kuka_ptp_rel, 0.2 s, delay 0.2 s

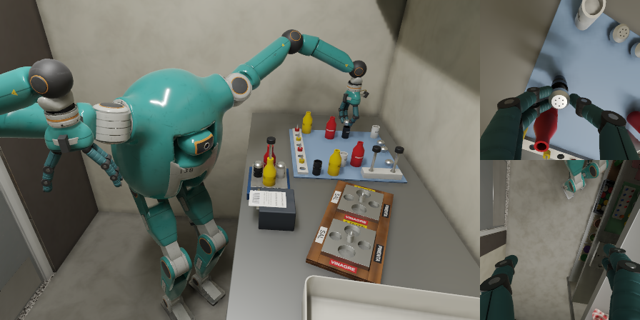R joints 116 126 -59 130 127 -108 -22, 270 -387 285, 0 0 -100, 50 87 0, 126, tips 0 -75 146, 12 74 147, -12 74 147. L joints 62 122 -82 73 -48 66 -63, 277 732 92, 0 0 -100, 92 -40 0, 23, tips 0 21 145, 12 -19 146, -12 -19 147. Torso joints 408. Base. Camera 942 -519 707, -63 57 -53, 67 74 0

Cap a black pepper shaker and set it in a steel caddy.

R: PTP_REL {A1 -0.01, A2 -0.07, A3 0.03, A4 0.00, A5 0.00, A6 -0.01, A7 0.07}
L: PTP_REL {A1 -0.16, A2 -0.30, A3 -0.32, A4 -0.07, A5 0.22, A6 -0.48, A7 -0.15}
L: GRIP(8.2)
